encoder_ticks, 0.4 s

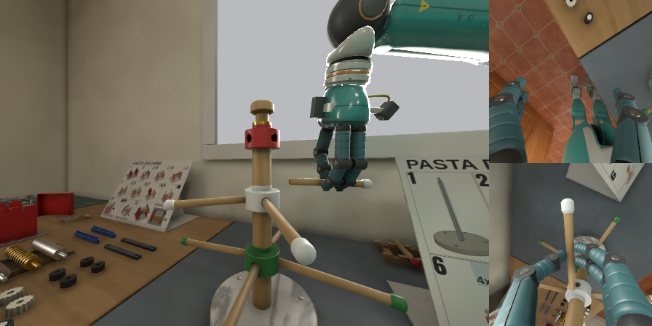R joints 79 95 -49 132 -81 93 86, 355 -317 226, 22 -9 -97, -85 46 -24, 8, tips 0 -13 145, 12 12 147, -12 12 146. L joints 94 65 -68 110 -77 94 -24, 419 179 190, -1 0 -100, 0 -100 0, 126, tips 0 75 145, 12 -74 147, -12 -74 147. Torso joints 485. Base. Head -31 0. Camera 186 -46 254, 86 -51 0, -51 -86 0
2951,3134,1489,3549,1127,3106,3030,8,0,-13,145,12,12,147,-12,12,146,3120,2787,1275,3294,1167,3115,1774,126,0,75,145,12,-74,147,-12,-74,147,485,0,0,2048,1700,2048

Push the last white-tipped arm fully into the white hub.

2916,3128,1474,3580,1077,3069,3022,0,0,-5,142,12,7,144,-12,7,144,3118,2786,1274,3293,1167,3114,1773,126,0,75,145,12,-74,147,-12,-74,147,485,0,0,2048,1700,2048
